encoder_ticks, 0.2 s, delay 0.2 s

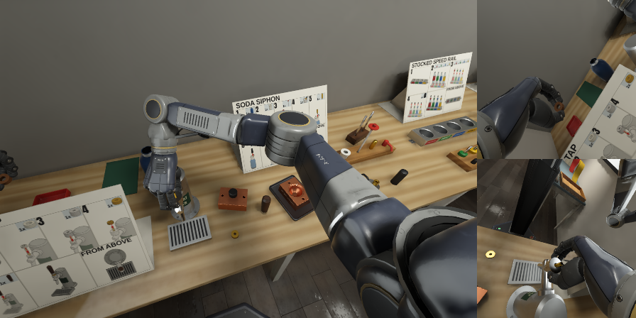R joints -3 80 -83 47 113 -100 -106, 449 53 220, 0 -1 -100, -92 38 0, 27, tips 16 26 124, 24 68 125, 6 68 125, -10 43 56, -22 42 51. L joints 68 55 -39 109 59 -89 -18, 493 364 377, 32 12 -94, -89 39 -25, 14, tips 15 -31 124, 24 -60 125, 6 -59 125, -10 -43 56, -22 -42 51. Torso joints 667. Base. Head -17 49. Camera 109 -21 726, 63 -20 -75, -30 -95 0
2018,2958,1108,2584,3332,912,846,27,16,26,124,24,68,125,6,68,125,-10,43,56,-22,42,51,2820,2677,1610,3290,2721,1031,1838,14,15,-31,124,24,-60,125,6,-59,125,-10,-43,56,-22,-42,51,667,0,0,2048,1851,2602

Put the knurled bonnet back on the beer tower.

2017,2951,1100,2578,3331,920,836,12,17,40,121,23,60,123,6,63,123,-10,43,56,-22,42,51,2820,2677,1610,3290,2721,1031,1839,0,16,-41,121,23,-54,123,6,-55,124,-11,-43,55,-21,-41,52,667,0,0,2048,1853,2601
